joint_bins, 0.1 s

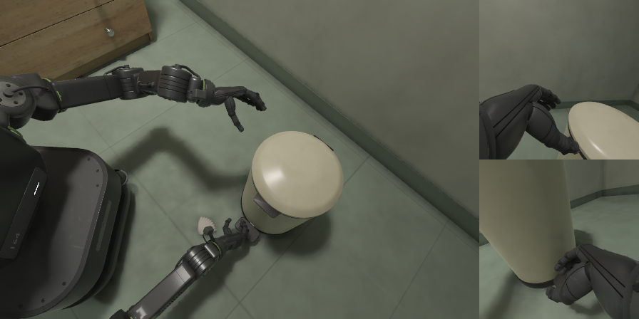R joints 42 18 -60 72 -142 29 -104, 609 39 102, 5 78 -62, 99 -13 -9, 30, tips 13 18 104, 17 61 105, 3 61 105, -10 61 102, -23 63 92. L joints 46 44 -24 115 24 -76 98, 622 249 427, 66 -48 -57, -66 -73 -15, 70, tips 12 2 105, 18 -80 106, 3 -80 106, -11 -81 102, -23 -82 89. Torso joints 11. Camera 558 -106 925, 7 42 -90, 100 2 8

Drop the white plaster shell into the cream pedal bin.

128 137 124 139 130 128 122 139 128 123 128 128 132 128 128 132 128 128 133 128 128 133 128 128 128 128 128 128 128 128 221 128 128 128 128 128 128 128 128 128 128 128 128 128 128 128 128
